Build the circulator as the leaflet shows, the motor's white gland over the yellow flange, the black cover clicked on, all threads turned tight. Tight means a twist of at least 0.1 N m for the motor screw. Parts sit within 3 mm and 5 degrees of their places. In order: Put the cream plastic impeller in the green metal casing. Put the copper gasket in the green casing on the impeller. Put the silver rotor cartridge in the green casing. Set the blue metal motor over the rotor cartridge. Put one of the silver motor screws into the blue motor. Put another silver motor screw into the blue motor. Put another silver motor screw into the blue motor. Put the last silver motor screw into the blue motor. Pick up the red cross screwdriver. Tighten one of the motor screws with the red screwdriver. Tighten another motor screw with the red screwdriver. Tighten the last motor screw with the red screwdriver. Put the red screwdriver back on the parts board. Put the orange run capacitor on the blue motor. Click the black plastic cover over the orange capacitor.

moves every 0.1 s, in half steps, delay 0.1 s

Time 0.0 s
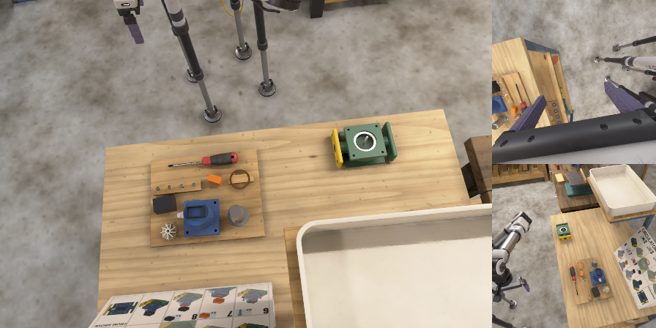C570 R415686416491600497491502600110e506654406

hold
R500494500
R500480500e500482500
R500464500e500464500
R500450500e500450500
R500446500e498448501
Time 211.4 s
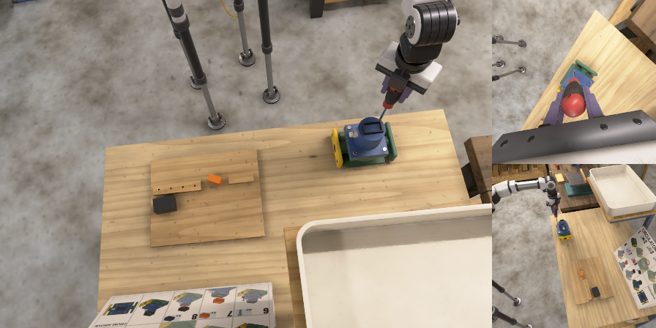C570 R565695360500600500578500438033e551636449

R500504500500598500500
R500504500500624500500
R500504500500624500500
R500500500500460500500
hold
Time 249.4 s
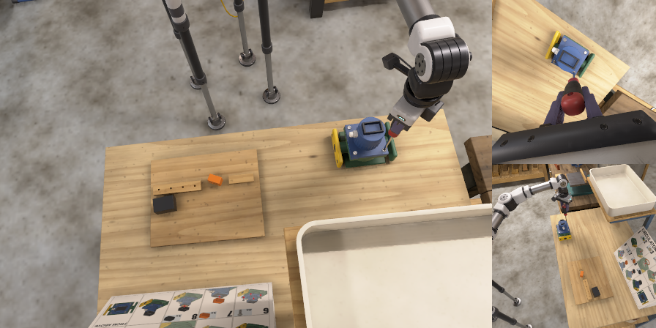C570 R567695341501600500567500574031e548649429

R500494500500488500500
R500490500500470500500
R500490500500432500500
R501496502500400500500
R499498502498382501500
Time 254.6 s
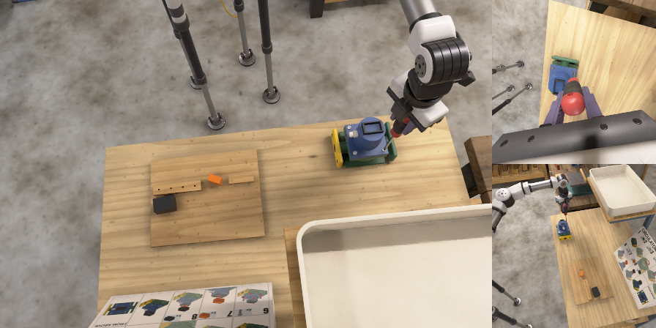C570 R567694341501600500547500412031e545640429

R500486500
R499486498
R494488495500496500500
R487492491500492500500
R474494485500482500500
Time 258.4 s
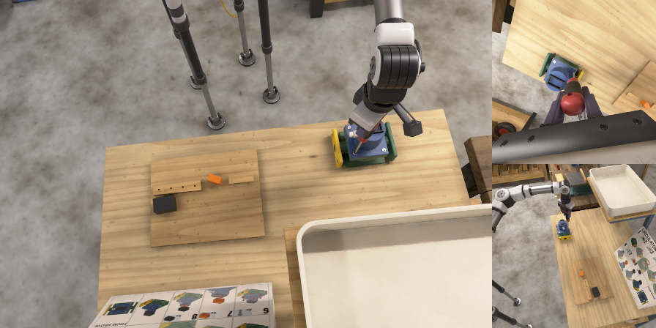C570 R548693339501600501416501445031e546642429

R498504501499630502500
R498504499501630502500
R498504499501628502500
R498504501501628502500
R498504501501628504500
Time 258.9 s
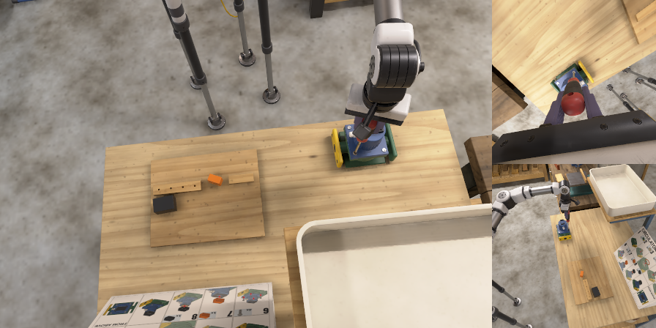C570 R548693339502600500414501552031e547645429

R498504501501628504500
R498504501501628504500
R498504501501628504500
R498504501503628503500
R498504501502628501500
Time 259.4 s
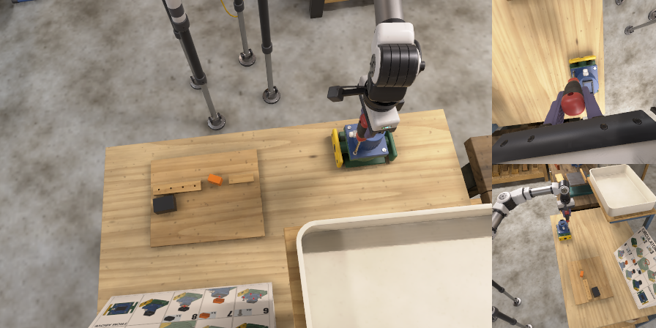C570 R548693339501600500509500600031e548648429

R498506501502628501500
R500504500503618503500
R500498500501566504500
R498492501501502504500
R496492501501440502500
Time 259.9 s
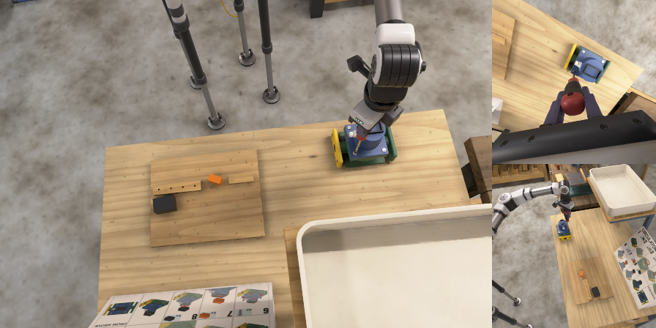C570 R548693339501600500571499571031e548649429

R496494501501400502500
R500498500498380501500
R500498500498376501500
R500498500498376501500
R500500500499376502500
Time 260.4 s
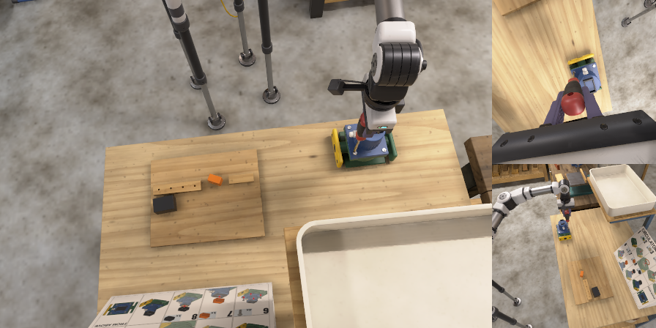C570 R548692339500600500480500598031e548647429

R500500500501376502500
R500500500500376500500
R499498498500376500500
R500498500498376501500
R500498500498376501500e501496502
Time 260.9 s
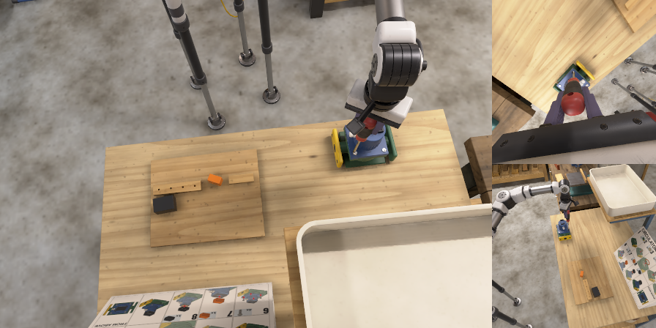C570 R548692339500600500404500527031e547644430

R500500500500376500500
R499500498500376500500
R501500498500376500500
R502500499498376501500
R502500499498376501500
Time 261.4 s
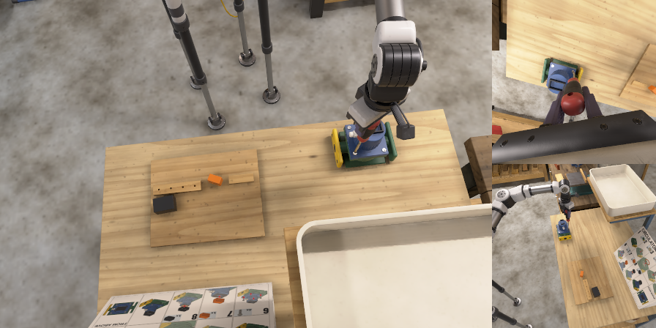C570 R548692339500600500431500427031e546641430

R501500502498376501500
R500498500500376500500
R500498500501376502500
R502498499500376500500
R502498501498376501500
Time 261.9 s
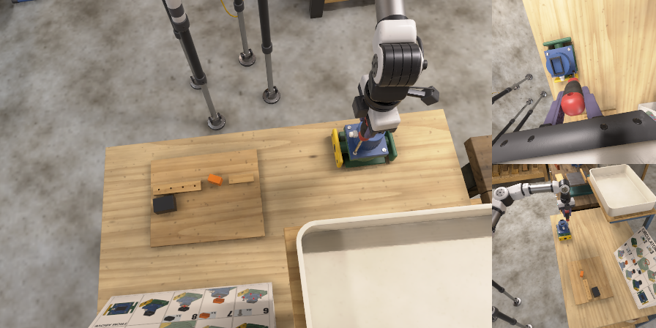C570 R548692339500600500533500406031e545637430

R501500502498384501500
R500506500500424500500
R500512500
R500510500
R500504500500500500500
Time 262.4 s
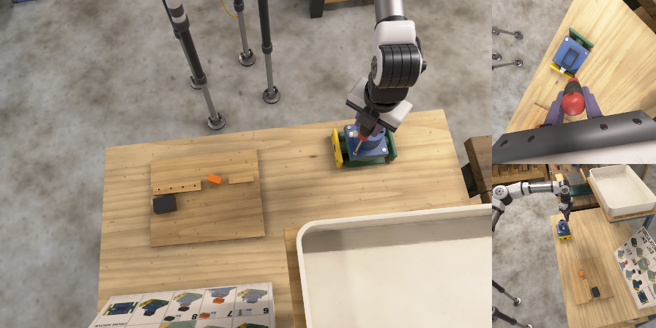C570 R548693339501600500578500437031e544634430

R500504500
hold
R500504500500508500500
R500504500500550500500
R500504500500596500500
R499504498500622500500
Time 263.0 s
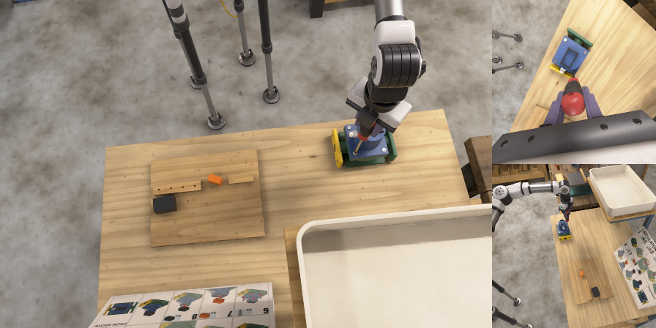C570 R548693339501600500563500422031e544636430

R499506498500628500500
R498506499500630500500
R498506499500630500500
R498506499501630502500
R499506498501630502500
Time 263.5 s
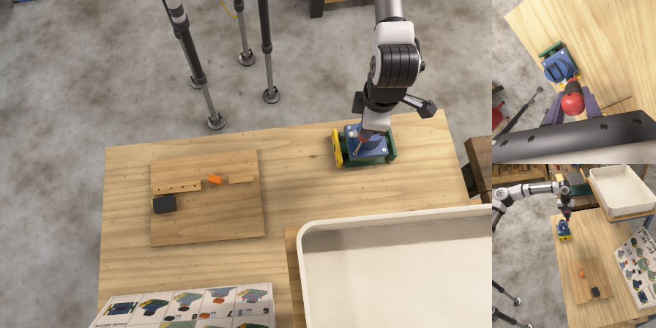C570 R548693339501600500458501409031e546640430

R498506501501630502500
R498506501501628502500
R498506501501628502500
R498506501501630502500
R498506501501630502500
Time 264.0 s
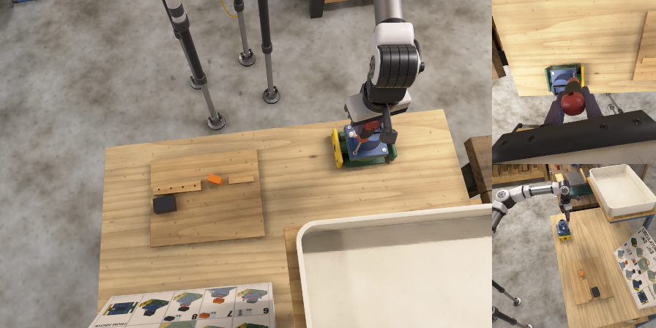C570 R548693339501600500400501498031e547644430

R498506501501630504500
R498506501501630504500
R498506501501630504500
R498506501503628503500
R498506501503628503500
